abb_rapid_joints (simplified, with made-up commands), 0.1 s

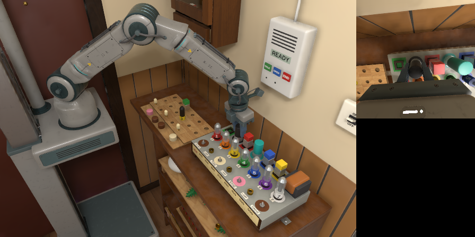R joints 40 50 7 81 0 43 -37, 583 -357 106, 15 0 -99, 1 -100 0, 31. Torso joints 581. Base. Camera 39 -954 776, 34 71 -61, 88 -46 -5
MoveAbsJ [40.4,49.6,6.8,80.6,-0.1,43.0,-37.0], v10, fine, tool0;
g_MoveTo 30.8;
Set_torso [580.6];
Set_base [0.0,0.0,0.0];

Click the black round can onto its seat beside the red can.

MoveAbsJ [40.0,49.6,6.5,80.3,-0.4,43.7,-36.6], v20, fine, tool0;
g_MoveTo 42.8;
Set_base [-0.1,0.0,0.0];
